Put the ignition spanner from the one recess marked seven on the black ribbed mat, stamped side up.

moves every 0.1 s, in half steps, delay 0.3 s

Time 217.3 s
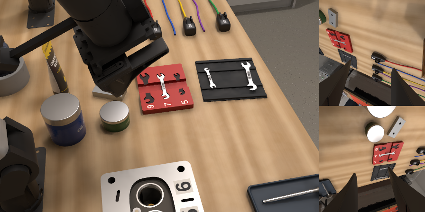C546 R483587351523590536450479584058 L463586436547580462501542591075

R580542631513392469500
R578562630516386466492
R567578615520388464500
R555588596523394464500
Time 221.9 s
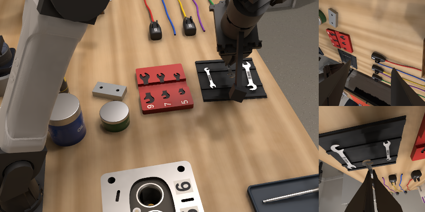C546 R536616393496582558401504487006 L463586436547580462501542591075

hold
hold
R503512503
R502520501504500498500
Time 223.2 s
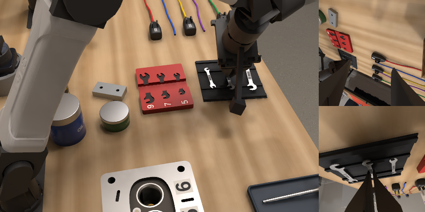C546 R536623392495582558401503488006 L463586436547580462501542591075

hold
hold
hold
R502500504503498500504
R500490503
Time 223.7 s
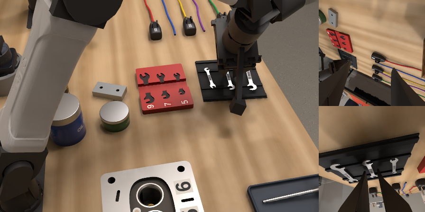C546 R537623392495582558401503488021 L463586436547580462501542591075

R500474503503498500510
R498450496
R493426484502498501512
R485408466
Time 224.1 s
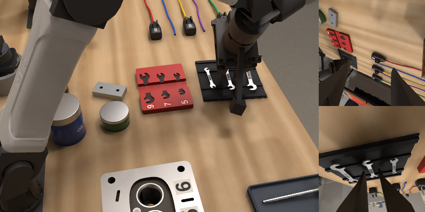C546 R537623392496581558401503488034 L463586436547580462501542591075

R476402448499498504504
R468412436
R465426433
R464446443
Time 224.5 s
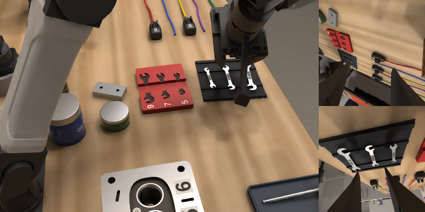C546 R538614391498581559401506489047 L463586436547580462501542591075

R468462454
R475476471
hold
hold
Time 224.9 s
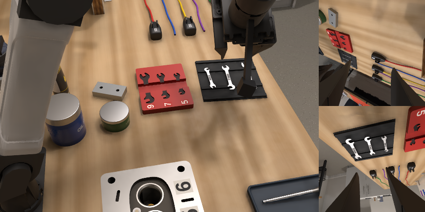C546 R536602382498581559401505490051 L463586436547580462501542591075

hold
hold
hold
hold
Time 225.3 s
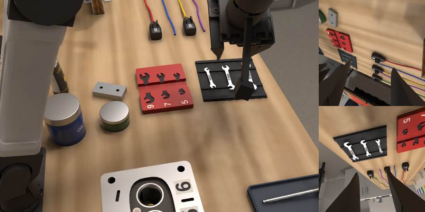C546 R533600378495582558401502489051 L463586436547580462501542591075

hold
hold
hold
hold
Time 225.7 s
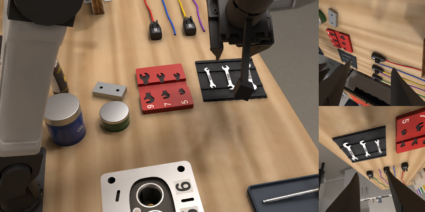C546 R533600378495582558401502488051 L463586436547580462501542591075

hold
hold
hold
hold
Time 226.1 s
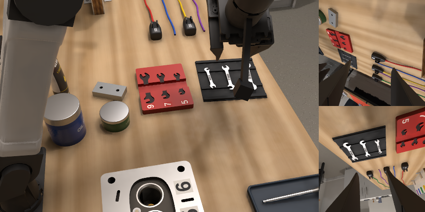C546 R533600378495582558401502488051 L463586436547580462501542591075

done
